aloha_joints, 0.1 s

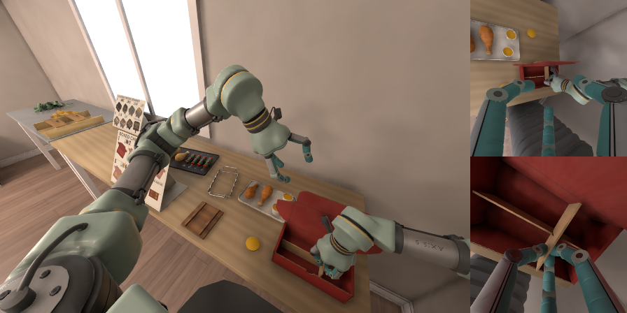R joints 84 27 -105 111 -133 89 -27, 445 -88 78, 8 0 -100, -2 -100 0, 0, tips 0 -10 146, 6 5 146, -6 4 146. L joints 85 40 -51 120 -123 109 -15, 467 91 390, 29 -50 -82, 41 -71 57, 64, tips 0 53 147, 29 -17 147, -29 -17 147. Torso joints 461. Base. Head 30 35. Camera 103 45 663, 71 41 -58, 50 -87 0
[1.486, 0.696, -0.896, 2.091, -2.141, 1.901, -0.266, 0.45, 0.000, 0.053, 0.147, 0.029, -0.017, 0.147, -0.029, -0.017, 0.147, 1.466, 0.464, -1.841, 1.944, -2.326, 1.557, -0.465, 0.00, 0.000, -0.010, 0.146, 0.006, 0.005, 0.146, -0.006, 0.004, 0.146, 0.461, 0.000, 0.000, 0.000, 0.524, 0.610]

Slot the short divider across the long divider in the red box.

[1.486, 0.696, -0.896, 2.091, -2.141, 1.901, -0.267, 0.45, 0.000, 0.053, 0.147, 0.030, -0.017, 0.147, -0.029, -0.016, 0.147, 1.453, 0.462, -1.846, 1.934, -2.337, 1.546, -0.462, 0.00, 0.000, 0.001, 0.141, -0.006, -0.003, 0.138, 0.007, -0.004, 0.137, 0.461, 0.000, 0.000, 0.000, 0.521, 0.610]
